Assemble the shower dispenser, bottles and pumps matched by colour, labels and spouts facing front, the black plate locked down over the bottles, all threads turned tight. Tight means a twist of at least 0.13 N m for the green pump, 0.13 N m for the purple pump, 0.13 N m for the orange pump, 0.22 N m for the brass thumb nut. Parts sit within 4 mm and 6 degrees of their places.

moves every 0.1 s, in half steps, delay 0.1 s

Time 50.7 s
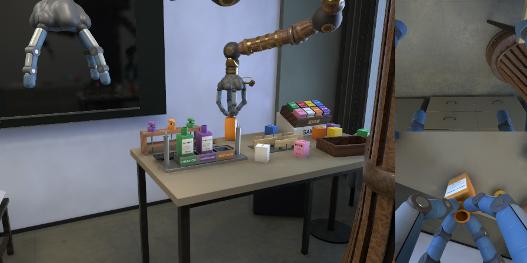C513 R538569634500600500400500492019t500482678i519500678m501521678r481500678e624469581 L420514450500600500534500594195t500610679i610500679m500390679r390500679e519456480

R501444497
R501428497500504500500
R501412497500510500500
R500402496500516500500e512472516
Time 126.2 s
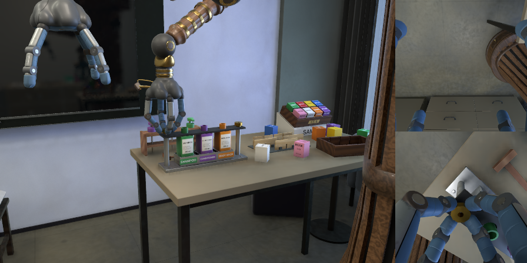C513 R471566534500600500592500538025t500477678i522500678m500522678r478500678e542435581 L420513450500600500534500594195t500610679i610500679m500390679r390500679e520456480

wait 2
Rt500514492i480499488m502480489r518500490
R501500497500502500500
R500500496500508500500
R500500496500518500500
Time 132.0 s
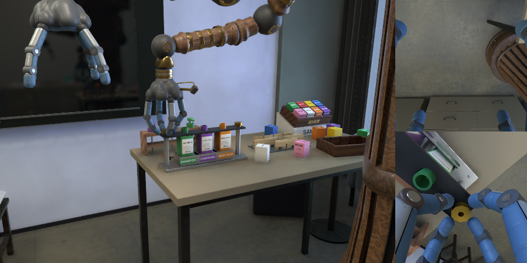C513 R471566534499600501421500438038t500472679i528500679m500529679r471500679e563466574 L420514450500600500534500594195t500610679i610500679m500390679r390500679e520456480

R501496497499396498500
R500498496500398500500e466454518
R501498497500398500500
R501496497500396500500
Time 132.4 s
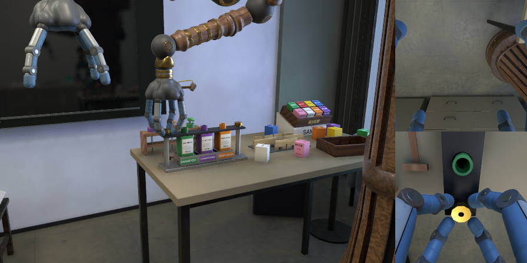C513 R471566534500600501479500402038t500472679i528500679m500529679r471500679e558458578 L420514450500600500534500594195t500610679i610500679m500390679r390500679e520456480

R501496497500396500500
R502498499500396500500e466456507
R501498497499398498500
R501498497500400500500
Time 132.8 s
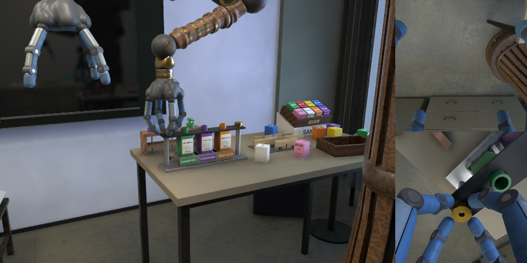C513 R471566534499600500555501416038t500472679i528500679m500529679r471500679e552448581 L420513450500600500534500594195t500610679i610500679m500390679r390500679e520456480

R503498496500400500500
R503498496500402500500e469462499
R502496499500404500500
R501496497500416500500
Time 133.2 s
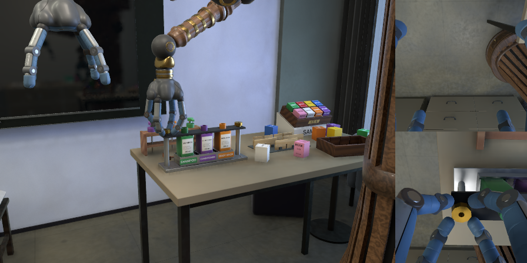C513 R471566534500600500597500477038t500472679i528500679m500529679r471500679e546440582 L420514450500600500534500594195t500610679i610500679m500390679r390500679e520456480

R501498497500432500500t500502500i498500500m500497500r503500500
R501498497500456500500t500505500i496500500m500495500r505500500
R501498497500478500500i495500500
R501498497500492500500t500505500i495500500m500495500r505500500
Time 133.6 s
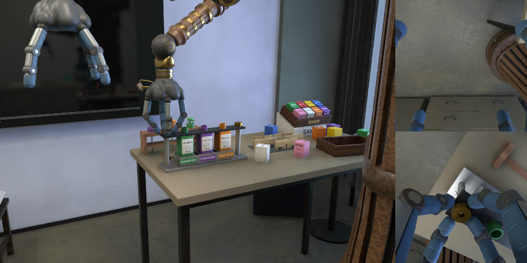C513 R471566534500600500595500530031t500475679i526500679m500526679r474500679e542435582 L420514450500600500534500594195t500610679i610500679m500390679r390500679e520456480

Rt500505500i495500500m500495500r505500500
Rt500505500i495500500m501500500r501500500
Rt500504497i492500496m500491495r508500495
Rt500509494i484500491m500483491r517500491
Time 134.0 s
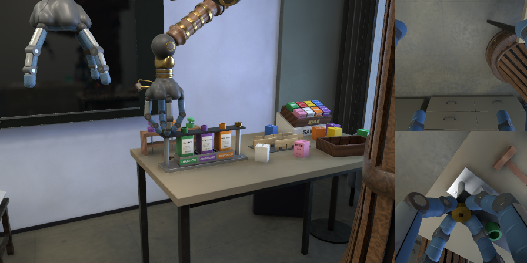C513 R471566534500600500595501532027t500478680i523500680m500525680r476500680e542435582 L420513450500600500534500594195t500610679i610500679m500390679r390500679e520456480

R503500496500508500500t500509494m500482491r517500491
R503498496500520500500i486500492m500484492
R501498497500540500500r515500492e503512496
R501498497500560500500i486501492m500485492
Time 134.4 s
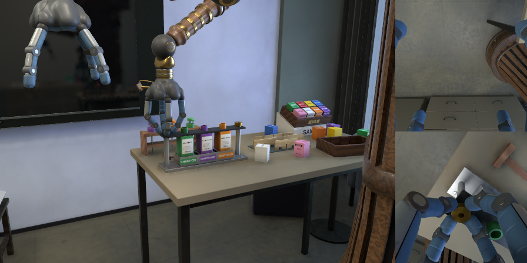C513 R471566534500600500597500525025t500478678i522499679m500523679r478500679e543436582 L420514450500600500534500594195t500610679i610500679m500390679r390500679e520456480

R501498497500580500500t500510495i485501492m500484492r516500492
R501498497500592500500t500512493i481501489m499481489r519500489
R501498497500598500500t500514492i479501488m499479488r521500488e517534494
R501498497502600499500
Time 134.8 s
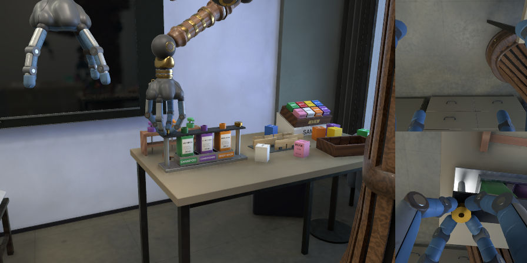C513 R471566534500600499592500460024t500479678i522499678m500523678r478500678e548443582 L420513450500600500534500594195t500610679i610500679m500390679r390500679e520456480

R501498497502600499500t500513493
R500498496500600500500
R500496496501600502500e524538489
R500496496501602502500
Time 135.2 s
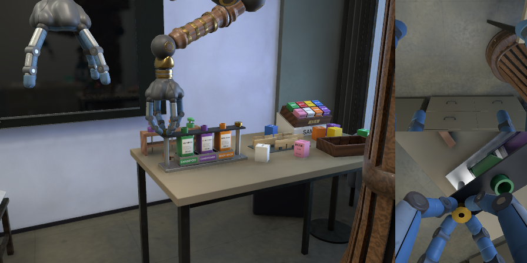C513 R471566534500600500547500412024t500479678i522499678m500522678r478500678e553450581 L420513450500600500534500594195t500610679i610500679m500390679r390500679e520456480

R500498496500602500500
R500498496500604500500e522544481
R500498496500604500500
R500498496500604500500
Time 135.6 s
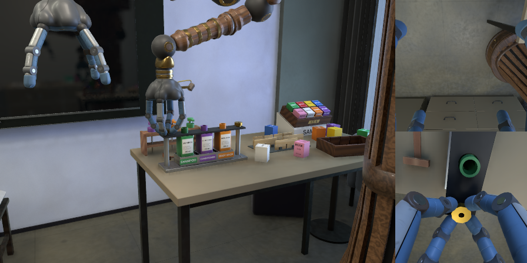C513 R471566534500600500471500404024t500479678i522499678m500522678r478500678e559459578 L420513450500600500534500594195t500610679i610500679m500390679r390500679e520456480

R500498496500604500500e522544472
R498498496501606502500
R498498496501608502500
R499496498500608500500i479503488m498480489r520500489e519548460
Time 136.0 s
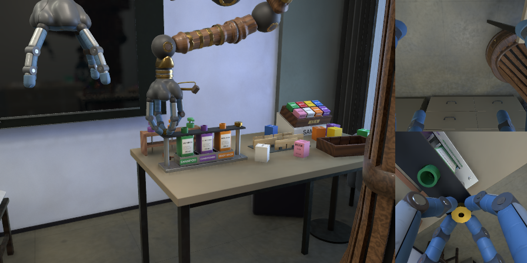C513 R471566534500600500411500454024t500478678i522499678m500522678r478499678e565469572 L420513450500600500534500594195t500610679i610500679m500390679r390500679e520456480

R499498498500608500500
R499498498503610501500e516544455
R499496498503610501500
R499498498501610502500e514540449
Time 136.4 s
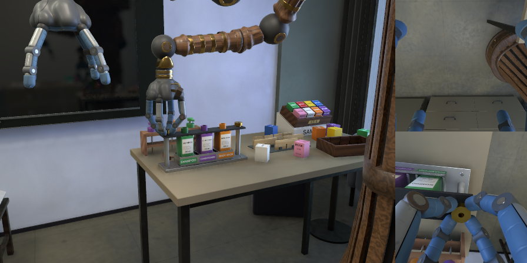C513 R471566534500600500406500534024t500478678i522500678m500522678r478499678e570480563 L420513450500600500534500594195t500610679i610500679m500390679r390500679e520456480

R499498498501610502500
R499496498501608502500
R499496498500608500500e505532449
R499498498502608499500
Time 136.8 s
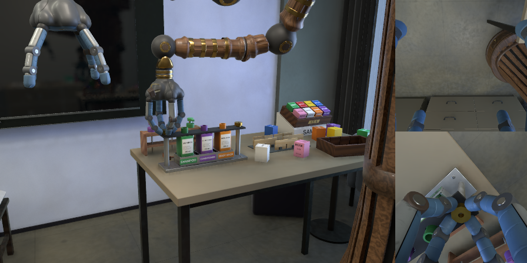C513 R471566534500600499462501592024t500478678i522500678m499522678r478499678e574490550 L420513450500600500534500594195t500610679i610500679m500390679r390500679e520456480

R501498497503610501500e500522453
R501496497503610501500
R501496497501604502500t500510495i486501492m500486492r515501492
R501498497501586502500t500503499i496500498m500496498r505500498e497512470
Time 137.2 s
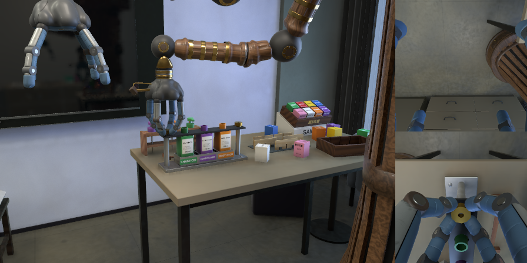C513 R471566534500600499552500586024t500478678i521500678m499522678r478499678e575497536 L420514450500600500534500594195t500610679i610500679m500390679r390500679e520456480

R501496497503560501500t500499500i501500500m500501500r499500500
R501496497502528499500t500498500i501500500
R502496499500498500500t500498500i501500500m500501500r499500500
R502496499500466500500t500498499i502500499m500501499r498499499
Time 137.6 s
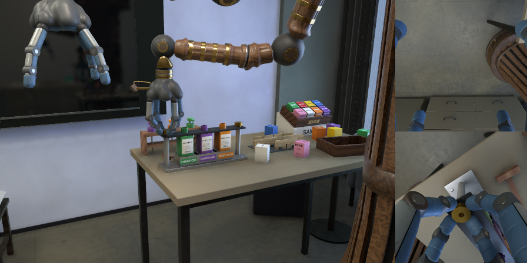C513 R471566534500600500579500561028t500477679i524500679m499525679r476499679e575498534 L420513450500600500534500594195t500610679i610500679m500390679r390500679e520456480

R501498497501440502500t500497499i503500499m500503499r497500499
R501498497501416502500t500497500e492482539
R503498496500398500500r498500500
R502498499502392499500i502500501m500501501e486472555
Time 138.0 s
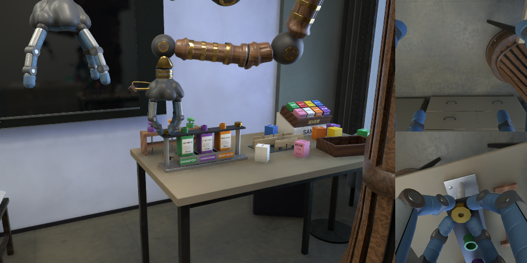C513 R471566534499600500547500588034t500473678i526500678m499527678r473499678e576496538 L420514450500600500534500594195t500610679i610500679m500390679r390500679e520456480

R502500499500390500500t500499501i502500501m501501501r499501501
R502498499499390498500i502500501e483464559
R504498498499392498500t500499500
R501498497500392500500e478458557
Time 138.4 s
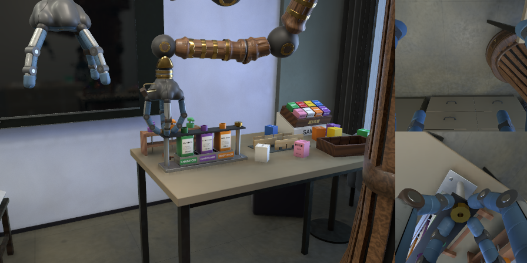C513 R471566534500600500467499594037t500472679i528500678m500528679r472500679e574490550 L420514450500600500534500594195t500610679i610500679m500390679r390500679e520456480

R501498497500392500500
R502496499499392498500m500501500e475452554
R501496497499392498500
R499496498500390500500e468448546
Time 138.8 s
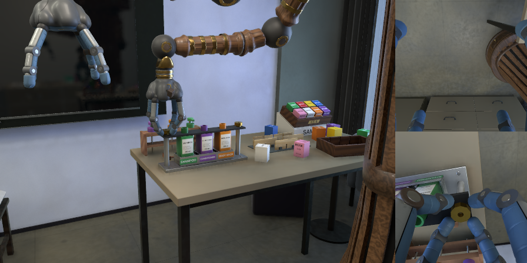C513 R471566534500600501408499539037t500472679i528500679m500528679r471500679e571481562 L420514450500600500534500594195t500610679i610500679m500390679r390500679e520456480

R501498497500390500500
R501498497499392498500
R501498497499392498500e464448532
R501496497500394500500
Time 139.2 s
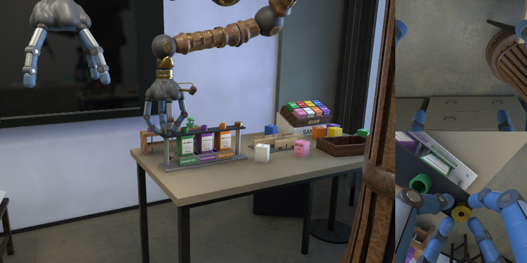C513 R471566534500600501409500459038t500472678i528500679m500529679r471500679e565471571 L420514450500600500534500594195t500610679i610500679m500390679r390500679e520456480

R501496497500396500500
R503498496499396498500e463452520
R501498497499396498500
R500496500500398500500
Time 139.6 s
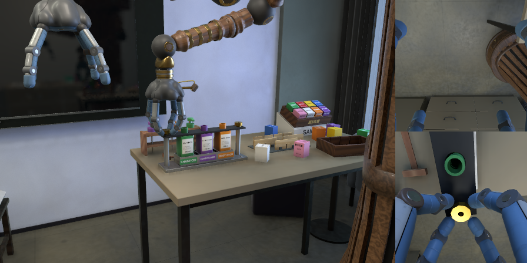C513 R471566534500600500467500406038t500472678i528500679m500529679r471500679e559460577 L420514450500600500534500594195t500610679i610500679m500390679r390500679e520456480

R501496497500398500500e466456512
R501498497500398500500
R501498497500400500500
R503498496500402500500e468462502
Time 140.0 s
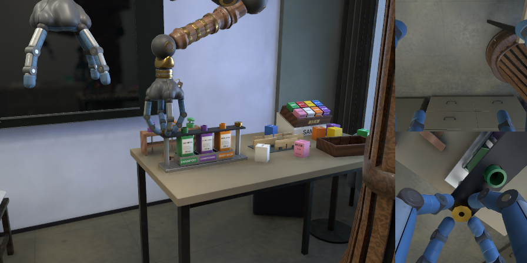C513 R471566534500600500543500410038t500472678i528500679m500529679r471500679e552450581 L420514450500600500534500594195t500610679i610500679m500390679r390500679e520456480

R501498497500402500500
R501496497500400500500
R501498497500400500500
R501498497500406500500e471468496
